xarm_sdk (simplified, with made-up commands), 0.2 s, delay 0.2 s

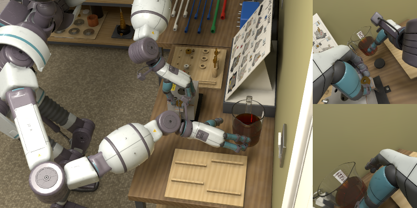R 878 -228 943, 58 65 -49, 75 -67 0, 116, tips 22 -11 153, 30 126 155, 6 126 154. L 669 -140 986, 1 -2 -100, -100 -9 -1, 18, tips 21 -38 153, 33 -77 154, 9 -76 154. Base. Camera 934 -1412 2238, -19 69 -70, 98 20 -7
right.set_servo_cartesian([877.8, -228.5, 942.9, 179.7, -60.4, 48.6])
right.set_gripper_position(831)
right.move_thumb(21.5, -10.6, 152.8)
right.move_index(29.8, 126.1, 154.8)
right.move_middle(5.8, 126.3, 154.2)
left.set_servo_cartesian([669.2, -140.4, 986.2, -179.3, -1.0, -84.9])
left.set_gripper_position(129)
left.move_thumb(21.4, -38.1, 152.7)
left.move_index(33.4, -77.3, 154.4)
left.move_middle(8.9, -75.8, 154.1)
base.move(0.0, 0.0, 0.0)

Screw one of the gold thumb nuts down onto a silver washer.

right.set_servo_cartesian([878.1, -228.6, 942.3, 179.7, -60.3, 48.5])
right.set_gripper_position(833)
right.move_thumb(21.4, -10.4, 152.9)
right.move_index(29.8, 126.6, 154.6)
right.move_middle(5.8, 126.7, 154.3)
left.set_servo_cartesian([669.5, -140.0, 986.2, -179.4, -2.0, -91.9])
left.set_gripper_position(151)
left.move_thumb(21.4, -36.8, 152.8)
left.move_index(32.7, -79.3, 154.4)
left.move_middle(8.9, -78.2, 154.1)
base.move(-0.1, 0.1, 0.0)
